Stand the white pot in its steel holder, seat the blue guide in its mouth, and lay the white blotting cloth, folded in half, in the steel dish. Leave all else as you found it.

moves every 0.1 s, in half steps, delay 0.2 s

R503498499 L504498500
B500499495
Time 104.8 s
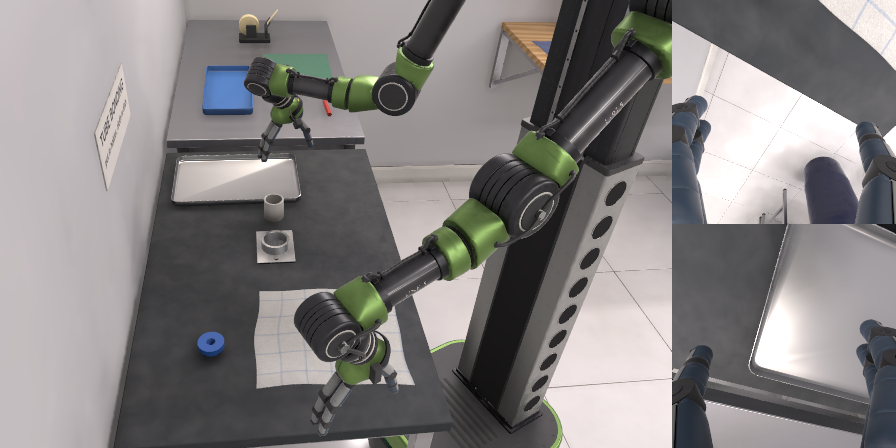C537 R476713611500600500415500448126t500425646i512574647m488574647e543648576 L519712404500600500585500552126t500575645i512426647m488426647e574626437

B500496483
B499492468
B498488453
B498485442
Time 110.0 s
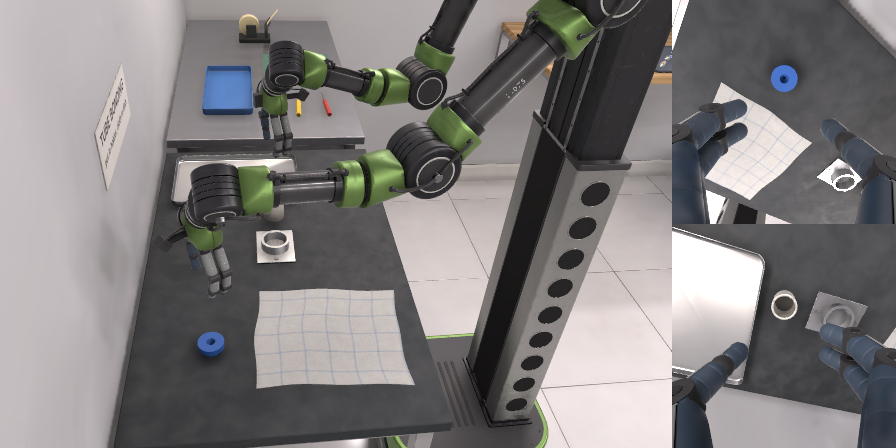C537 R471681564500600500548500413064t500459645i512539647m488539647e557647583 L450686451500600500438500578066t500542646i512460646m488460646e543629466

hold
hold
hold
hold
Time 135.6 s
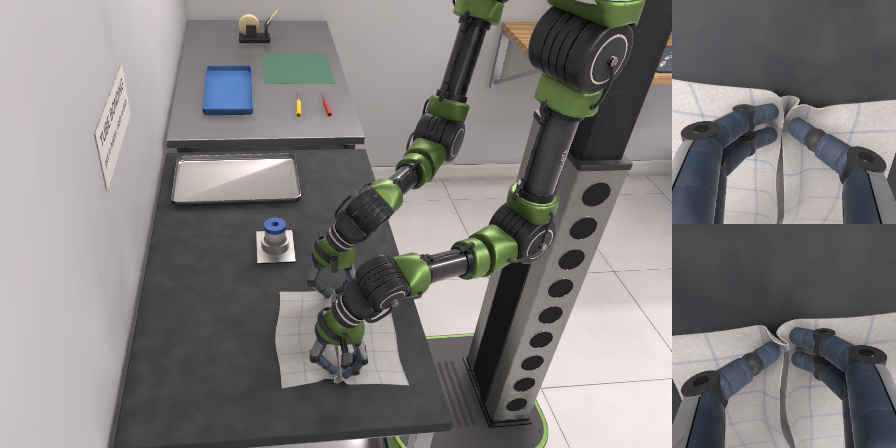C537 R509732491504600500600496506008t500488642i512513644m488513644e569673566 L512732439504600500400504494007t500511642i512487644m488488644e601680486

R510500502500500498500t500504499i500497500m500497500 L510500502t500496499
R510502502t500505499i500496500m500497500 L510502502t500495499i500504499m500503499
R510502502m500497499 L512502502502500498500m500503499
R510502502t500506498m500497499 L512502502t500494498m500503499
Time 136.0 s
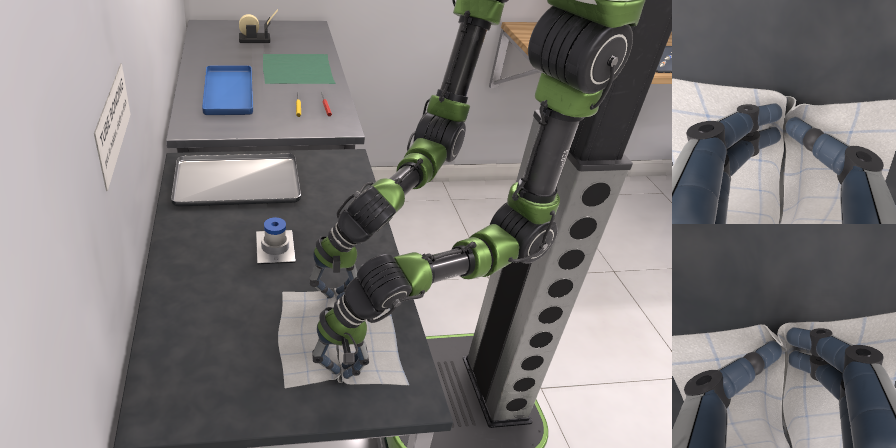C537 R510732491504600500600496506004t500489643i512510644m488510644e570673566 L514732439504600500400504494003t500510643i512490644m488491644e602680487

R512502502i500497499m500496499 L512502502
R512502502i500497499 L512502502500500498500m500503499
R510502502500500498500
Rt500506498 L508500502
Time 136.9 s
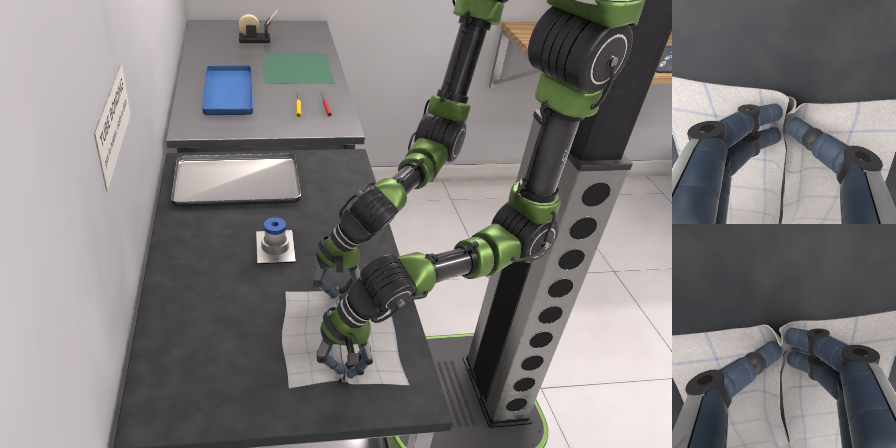C537 R512732491505600500600495506002t500490643i512509644m488509644e570673567 L515732439505600501400505494002t500510643i512491644m488491644e603680487

R502494500i500496499 L502494504t500493498m500504499
R502490500 L502488504
R502486498t500507497i500495498m500495498 L502486504i500504499
L500488504t500495498i500505499m500505499
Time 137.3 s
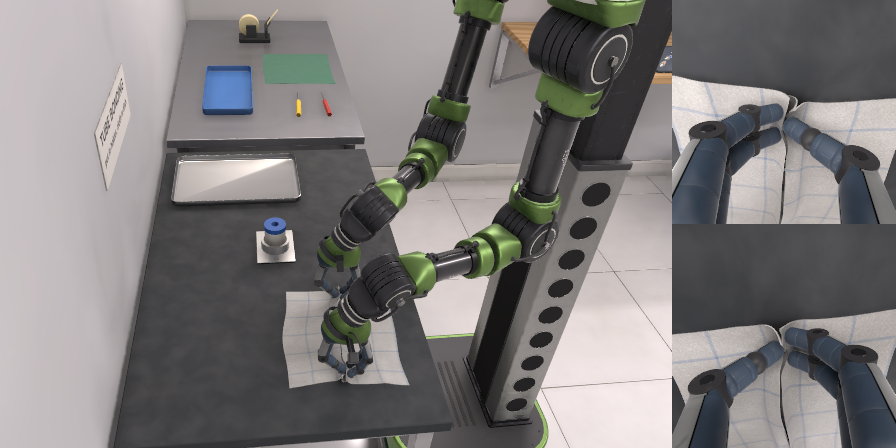C537 R512731491505600500600495506001t500491643i512509645m488509645e571673567 L516732439505600501400505494000t500508642i512491644m488492644e603680487

R500492500
L500494502t500495498
Li500505498m500505498
R502498502 Lt500494498
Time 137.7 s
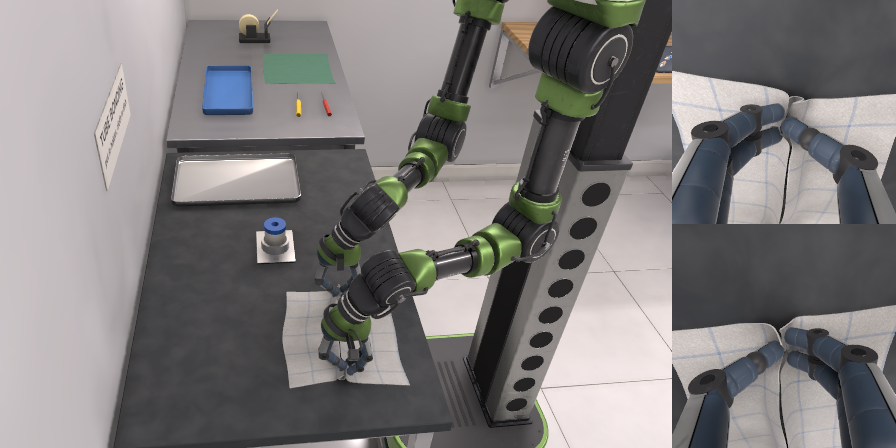C537 R512730491505600500600495506001t500491643i512509645m488509645e570673566 L515730440505600501400505494000t500507642i512492645m488492645e603680487

hold
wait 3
R502490502 L502490502
R502476502 L502476502
R502452502500500502500 L502454502
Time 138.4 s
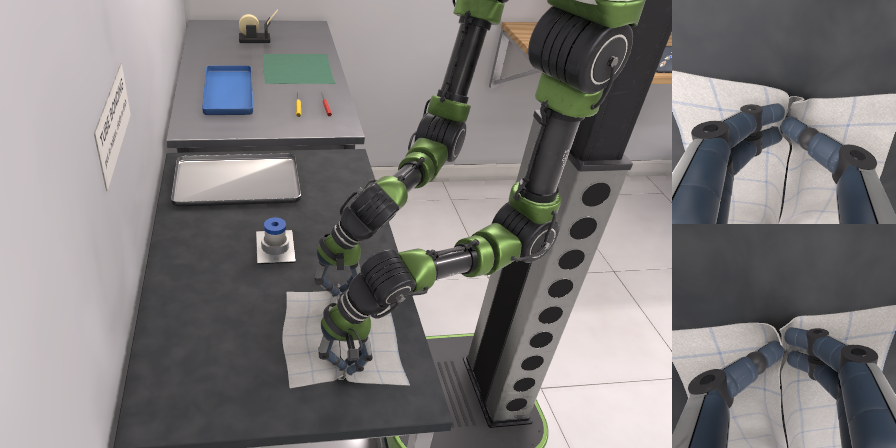C537 R512730491505600500600495506001t500491643i512509645m488509645e570673566 L515730440505600501400505494000t500507643i512492645m488492645e603680487

R502430502 L502430502500500502500
R502406502500500504500 L502404502
R502388502500500504500 L502386502500500504500
R502376502500500504500 L502374502
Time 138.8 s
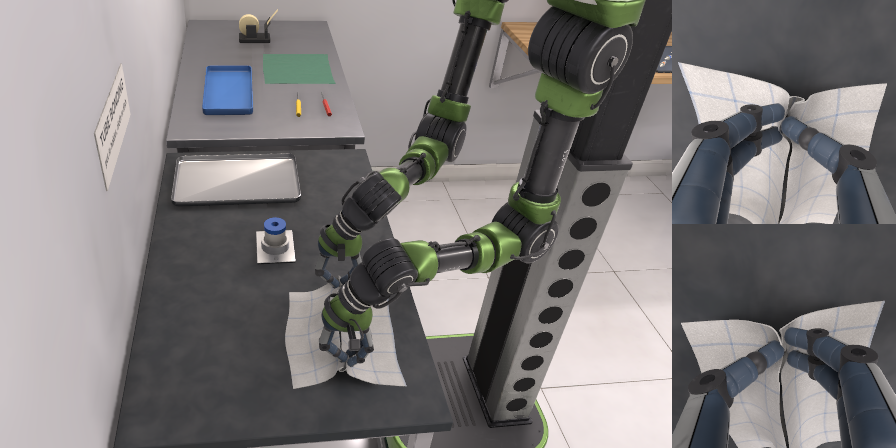C537 R512722490505600500600495506001t500491643i512509645m488509645e570673566 L515722440505600501400505494000t500507643i512492645m488492645e602680487

R502370502500500504500 L502370502500500504500
R502368502 L502368502
R502370502500500504500 L502372502500500504500
R502382502 L502382502
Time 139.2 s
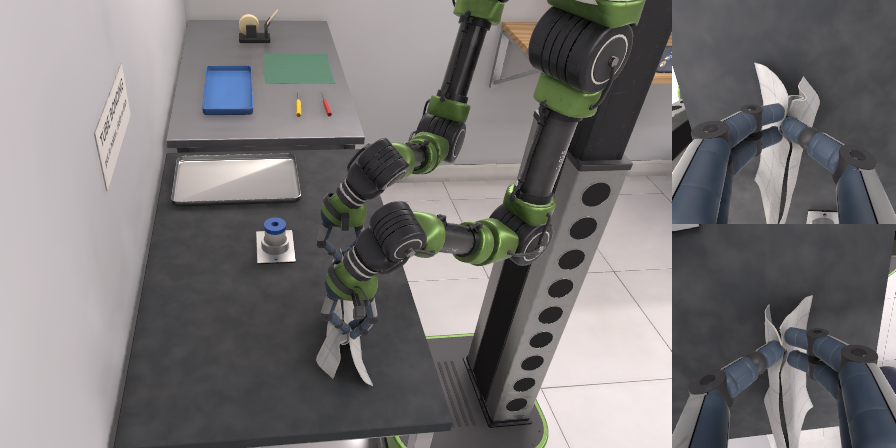C537 R512702490502600500600498506001t500491643i512509645m488509645e570672564 L515702440502600500400502494000t500507643i512492645m488492645e599680485

R502398502 L504398504500500502500
R504424502502500502500 L504424504
R504448502 L502448504
R502472504 L502470502
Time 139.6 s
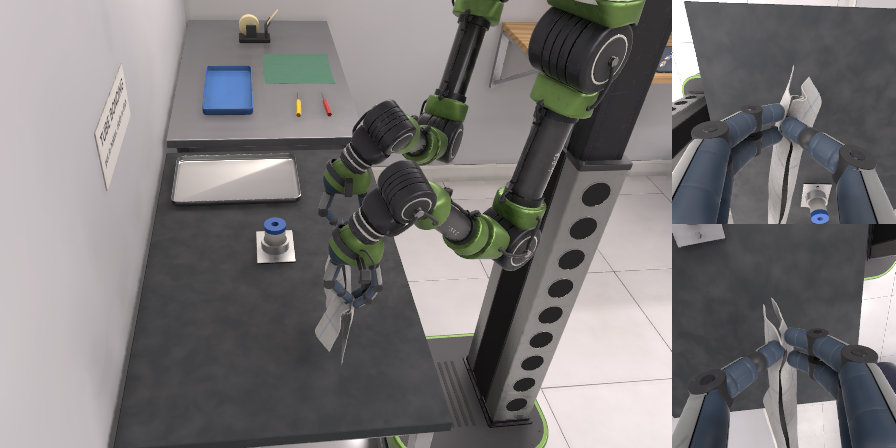C537 R512683490500600499600500506001t500491643i512509645m488509645e567669558 L515683440500600500400500494000t500507643i512492645m488492645e591679480

hold
hold
R502498502
hold
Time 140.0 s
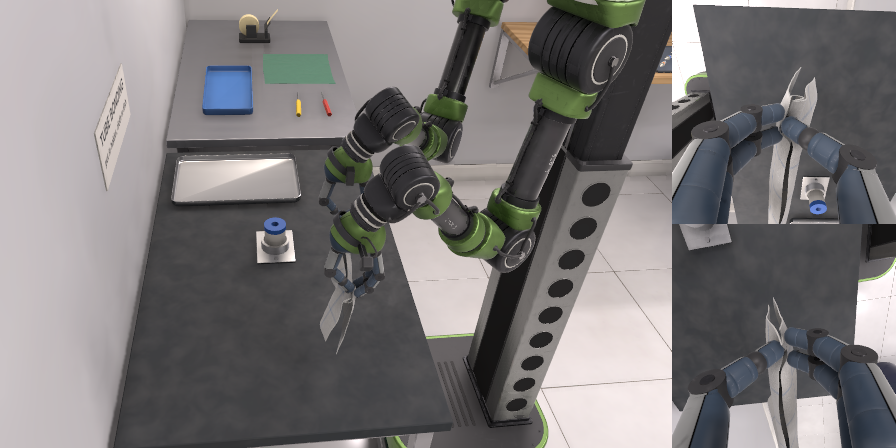C537 R512678490500600500600500506001t500491643i512509645m488509645e566668556 L515678440500600500400500494000t500507643i512492645m488492645e588678477

hold
hold
hold
hold
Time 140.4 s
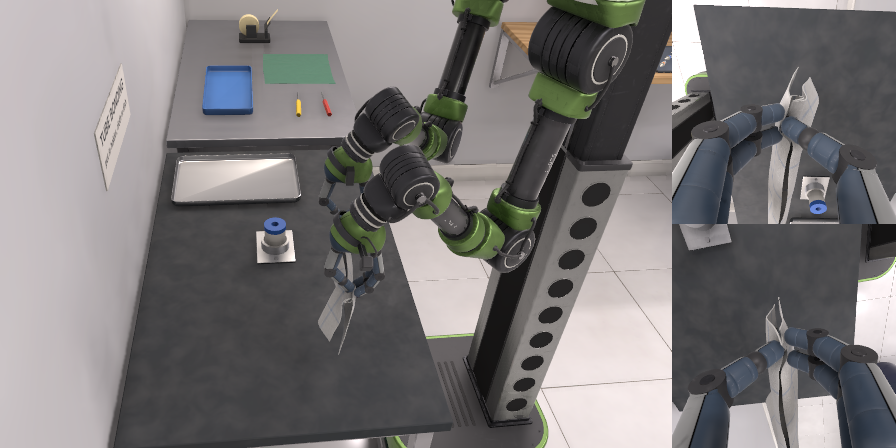C537 R512678490500600500600500506001t500491643i512509645m488509645e566668556 L515678440501600500400501494000t500507643i512492645m488492645e588678477

hold
hold
hold
hold
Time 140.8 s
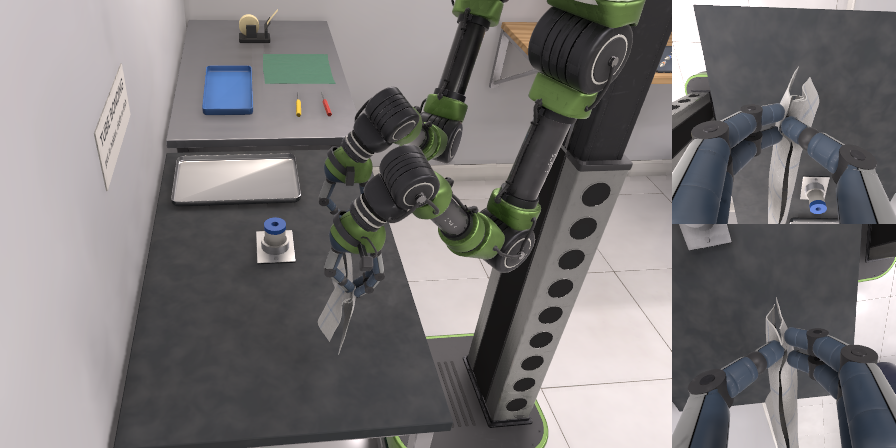C537 R512678490500600500600500506001t500491643i512509645m488509645e566668556 L515678440501600500400501494000t500507643i512492645m488492645e588678477

hold
hold
hold
hold
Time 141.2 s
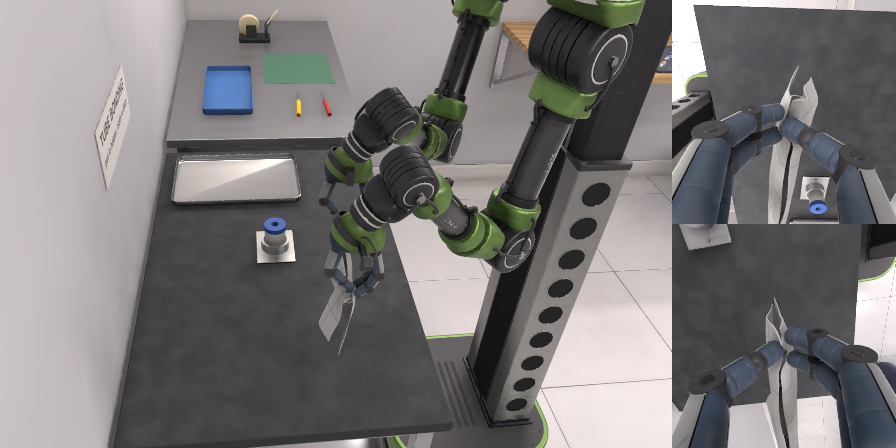C537 R512678490500600500600500506001t500491643i512509645m488509645e566668556 L515678440501600500400501494000t500507643i512492645m488492645e588678477

hold
hold
hold
hold
hold
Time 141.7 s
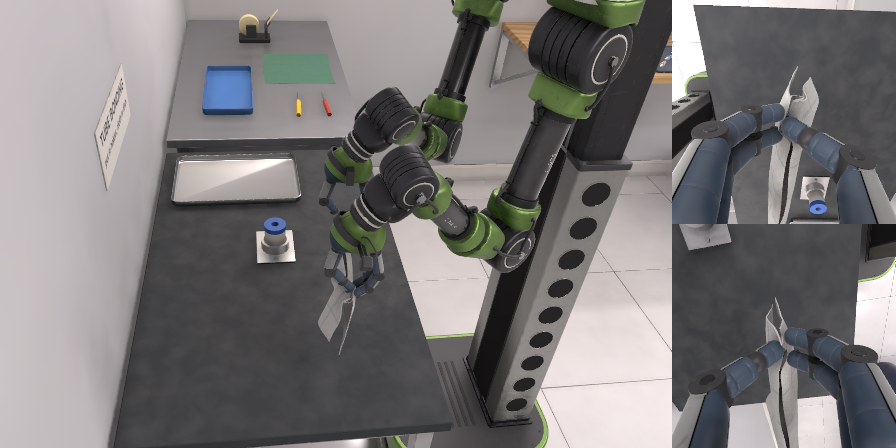C537 R512678490500600500600500506001t500491643i512509645m488509645e566668556 L515678440501600500400501494000t500507643i512492645m488492645e588678477

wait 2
B501501495
B502503486
B503505475
B504507464
B505509455
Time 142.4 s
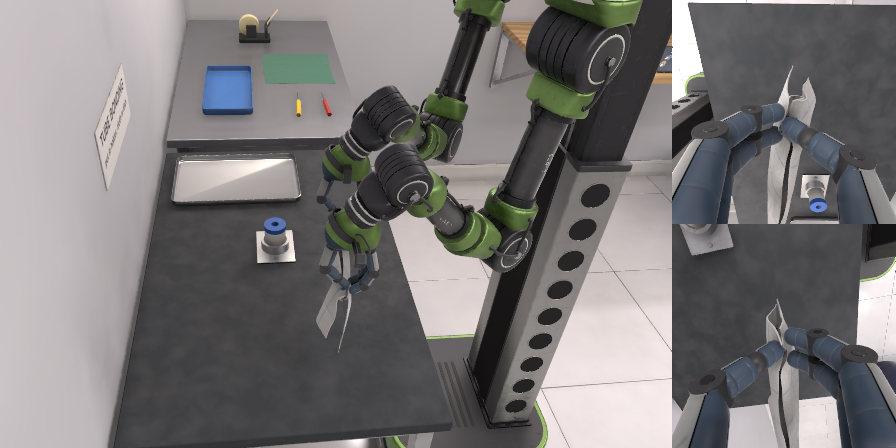C537 R511678493500600500600500504001t500491643i512509645m488509645e565668556 L512678442500600500400500497000t500507643i512492645m488492645e586678477

B507510446
B508512439
B508513432
B509514427
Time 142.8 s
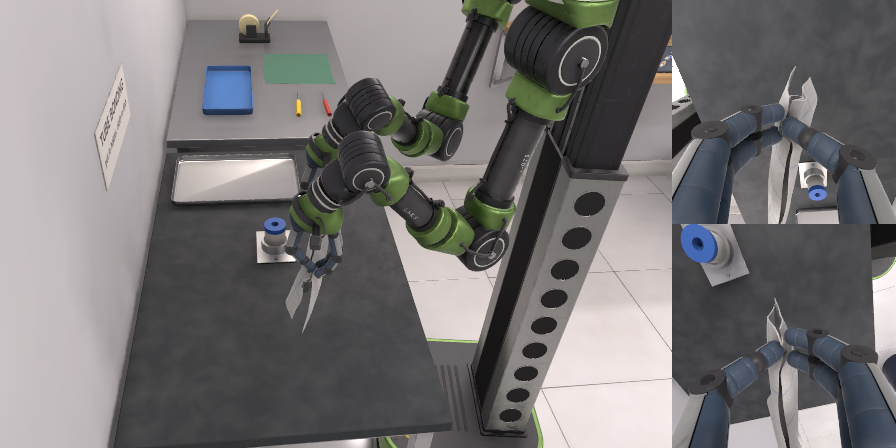C537 R502678504500600500599500489001t500491643i512509645m488509645e566668559 L496678454501600500401500511000t500507643i512492645m488492645e575678477

B510514424
B510515423
B510515422
B510514423
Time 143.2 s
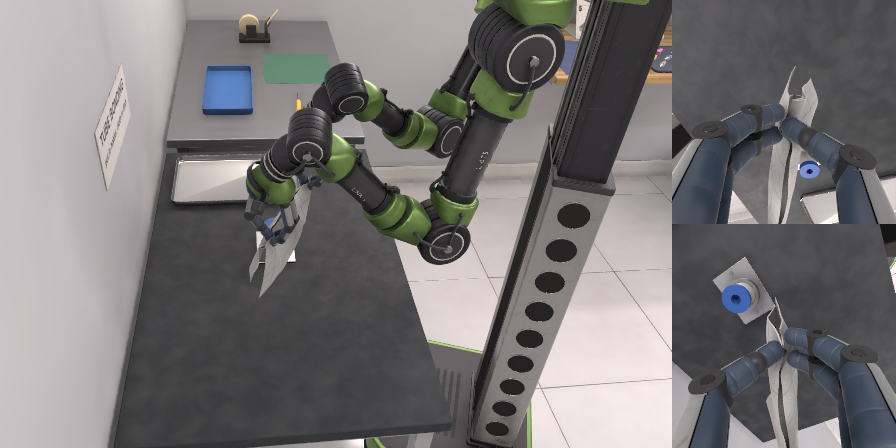C537 R492678524500600500594500467001t500491643i512509645m488509645e566668563 L475678476501600500406501533000t500506643i512492645m488492645e558678481

B510514426
B509513431
B508512437
B507511444
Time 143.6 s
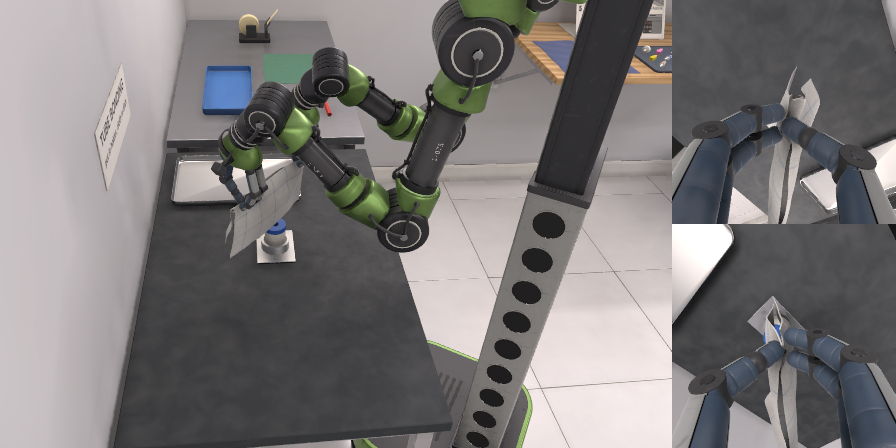C537 R487678546500600500584500446001t500491643i512509645m488509645e568668567 L460678503501600500416501554000t500506643i512492645m488492645e542678489

B506509452
B505507461
B503505471
B502504482
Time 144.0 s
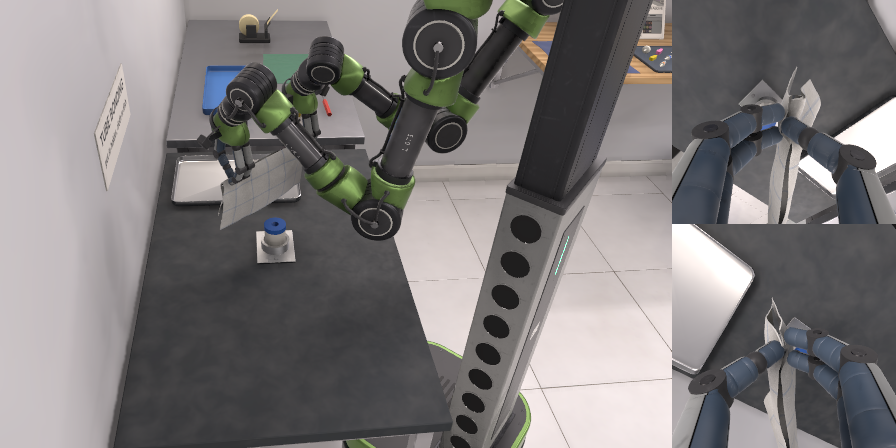C537 R486678562500600500574500433000t500491643i512509645m488509645e570668569 L453678524501600500426501567000t500506643i512492645m488493645e531678498

hold
hold
hold
hold
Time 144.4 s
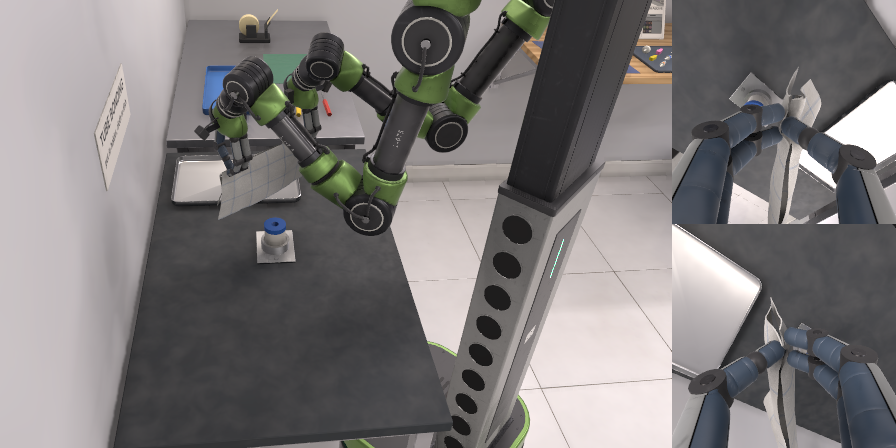C537 R487678566500600500571500430000t500491643i512509645m488509645e571668570 L451678530501600500429501570000t500506643i512492645m488493645e527678501

hold
hold
hold
hold
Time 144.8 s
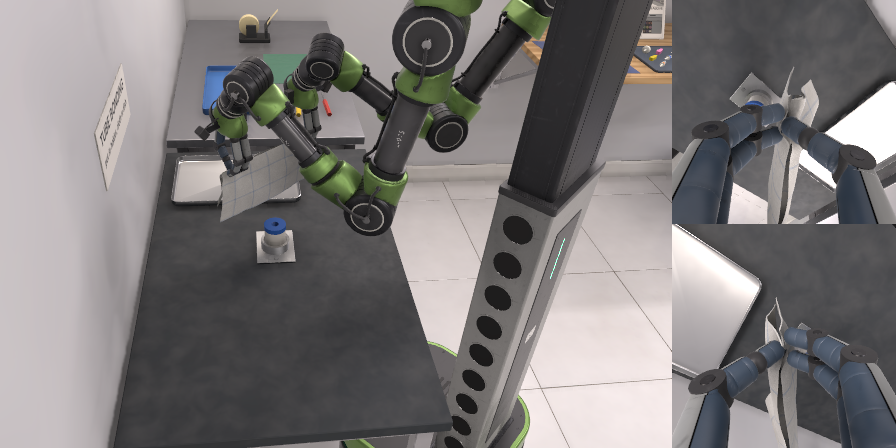C537 R487678566500600500571500430000t500491643i512509645m488509645e571668570 L451678530501600500429501570000t500506643i512492645m488493645e527678501

hold
hold
hold
hold
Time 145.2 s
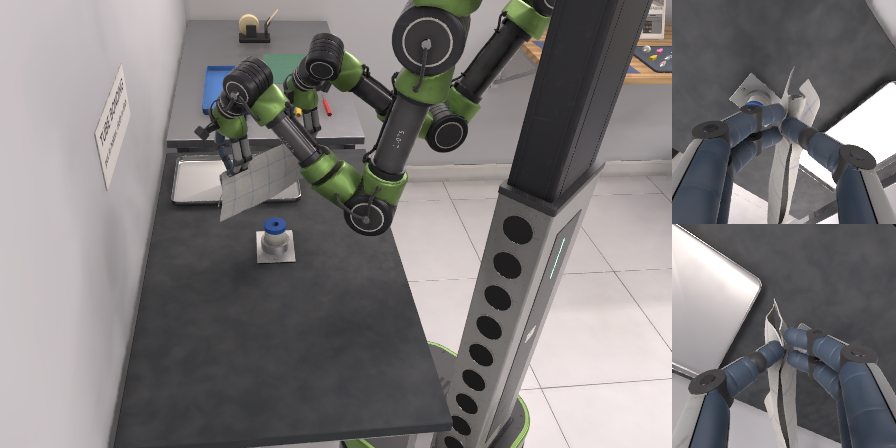C537 R487678566500600500571500430000t500491643i512509645m488509645e571668570 L451678530501600500429501570000t500506643i512492645m488493645e527678501

hold
hold
hold
hold
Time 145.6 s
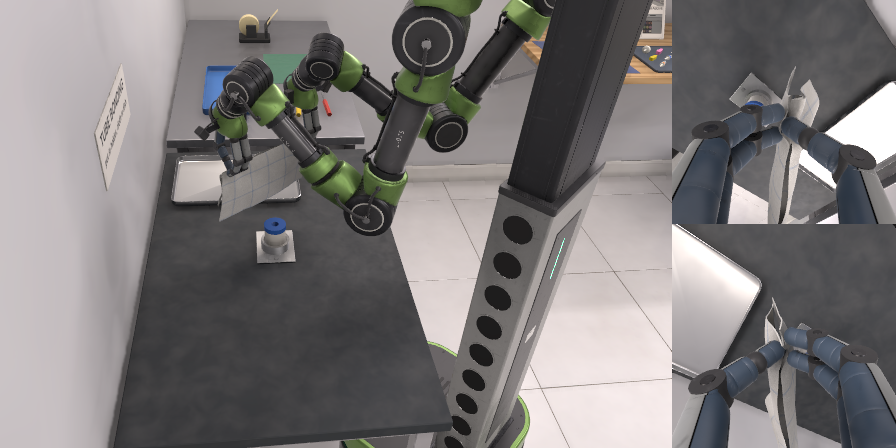C537 R487678566500600500571500430000t500491643i512509645m488509645e571668570 L451678530501600500429501570000t500506643i512492645m488493645e527678501

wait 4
R502498504500502500500 L499498507500502500500
R500498511500504500500 L495498517500504500500
R495498526500508500500 L487498534500508500500
R491498539500512500500 L478498553500510500500
R486498553500516500500 L469498572500516500500
R484500564500518500500 L461498589501518501500
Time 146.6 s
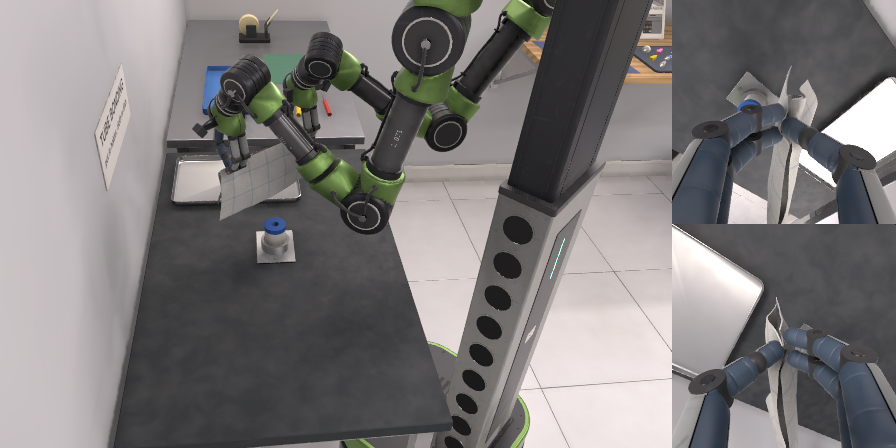C537 R486678568500600500569500428000t500491643i512509645m488509645e570668570 L450678533501600500431501572000t500506643i512492645m488493645e526678502

R480500571500520500500 L458500598501522501500
R480502574499522501500 L455500603501522501500m500505498
R478506573500522503500 L457504605501522501500
R478510573501522501500 L457508605501522501500
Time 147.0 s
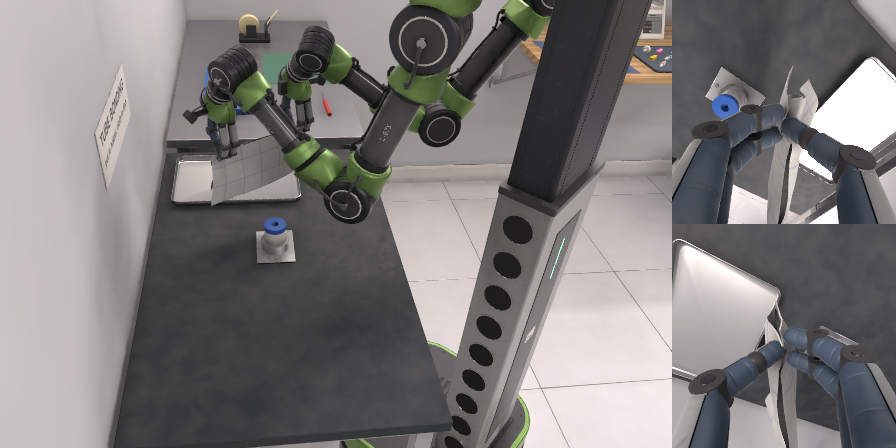C537 R483678579501600500562500421000t500491643i512509645m488509645e568666574 L443678548501600500439501579000t500506643i512492645m488493645e518675507

R477514572501522501500 L458514603501522501500
R477516572500522500500 L458516603501522501500i500505498
R477520572500522500500 L458520603501522501500
R478520570500522500500 L460520605501522501500
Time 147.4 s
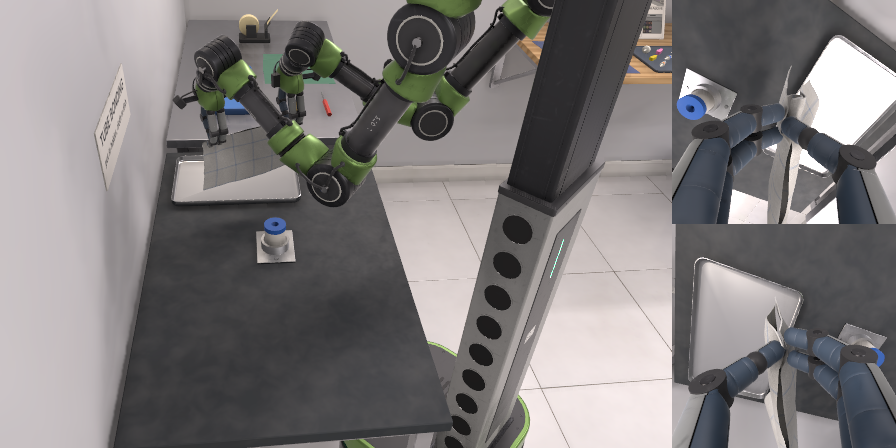C537 R478680591500600500551500414000t500492643i512509645m488509645e564665578 L435680565501600499449501586000t500506643i512492645m488493645e509671515

R478522570501522501500 L460520605501522501500
R477522572501522501500 L461520603501522501500
R476522570501522501500 L461520603501520501500
R476522570500522500500 L461522603501520501500
